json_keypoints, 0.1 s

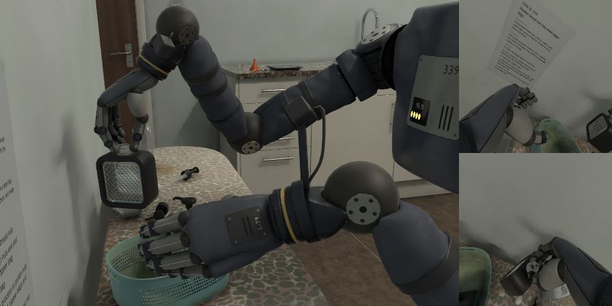R 596 -182 942, 0 0 -100, 99 -12 0, 15, tips 14 33 124, 23 63 126, 4 62 125, -12 56 122, -28 57 109. L 527 85 898, 42 -80 -43, -89 -45 -3, 63, tips 15 -8 124, 21 -86 126, 4 -86 125, -12 -87 122, -26 -84 111. Camera 555 565 1126, -19 -94 -27, -98 20 -3
{"right": {"points": [595.8, -181.7, 1062.0, 578.5, -179.8, 942.1, 612.8, -183.8, 942.0], "thumb": [14.2, 33.0, 123.7], "index": [23.0, 62.8, 125.6], "middle": [3.8, 62.3, 125.5], "ring": [-12.4, 56.1, 121.8], "little": [-27.9, 57.5, 109.2]}, "left": {"points": [477.3, 180.9, 948.7, 490.2, 65.9, 896.3, 564.6, 103.3, 899.0], "thumb": [15.4, -7.7, 124.4], "index": [21.0, -86.0, 125.6], "middle": [4.1, -86.1, 125.3], "ring": [-12.4, -86.8, 121.6], "little": [-26.3, -84.2, 110.5]}}

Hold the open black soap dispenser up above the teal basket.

{"right": {"points": [592.3, -132.6, 1062.2, 582.4, -131.0, 942.2, 602.3, -134.3, 942.2], "thumb": [19.2, 64.2, 108.8], "index": [20.3, 41.7, 116.8], "middle": [4.5, 50.3, 120.4], "ring": [-12.4, 56.4, 121.8], "little": [-27.7, 58.2, 109.2]}, "left": {"points": [468.1, 169.8, 946.2, 490.2, 56.1, 893.8, 561.6, 99.6, 896.4], "thumb": [15.4, -7.5, 124.4], "index": [21.0, -85.8, 125.7], "middle": [4.1, -86.8, 125.3], "ring": [-12.5, -86.6, 121.6], "little": [-26.6, -86.8, 109.4]}}
